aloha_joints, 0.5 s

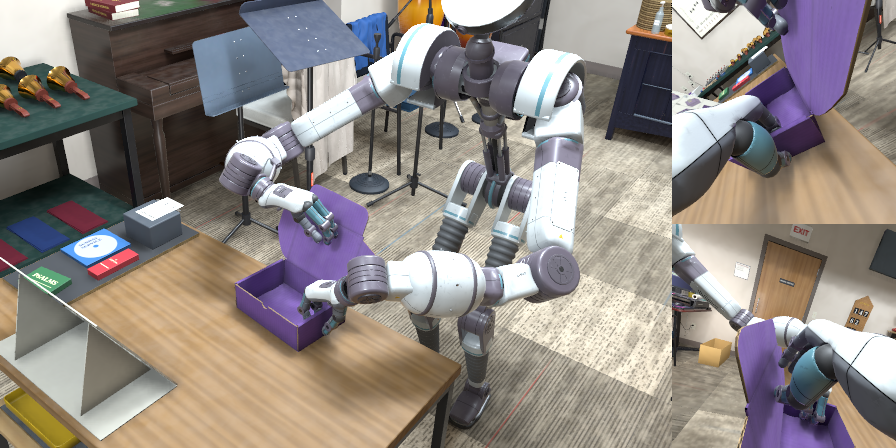R joints 67 43 -36 98 119 -72 -45, 643 -96 989, -25 53 -81, 16 85 50, 33, tips 19 31 153, 30 85 154, 5 85 154. L joints 75 24 -47 81 81 -77 -54, 759 2 829, 0 -8 -100, 2 100 -8, 4, tips 21 -49 151, 30 -71 154, 6 -74 153. Torso joints 446. Base. Camera 1691 751 1841, -68 -52 -52, -62 78 2
[1.304, 0.414, -0.815, 1.414, 1.418, -1.342, -0.938, 0.03, 0.021, -0.049, 0.151, 0.030, -0.071, 0.154, 0.006, -0.074, 0.153, 1.173, 0.749, -0.633, 1.716, 2.070, -1.264, -0.778, 0.28, 0.019, 0.031, 0.153, 0.030, 0.085, 0.154, 0.005, 0.085, 0.154, 0.446, 0.000, 0.000, 0.000]

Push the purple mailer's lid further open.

[1.300, 0.412, -0.819, 1.403, 1.415, -1.339, -0.945, 0.00, 0.025, -0.069, 0.143, 0.029, -0.059, 0.148, 0.007, -0.066, 0.150, 1.083, 0.787, -0.616, 1.778, 2.076, -1.233, -0.809, 0.29, 0.023, 0.030, 0.154, 0.030, 0.085, 0.155, 0.005, 0.085, 0.154, 0.446, 0.000, 0.000, 0.001]
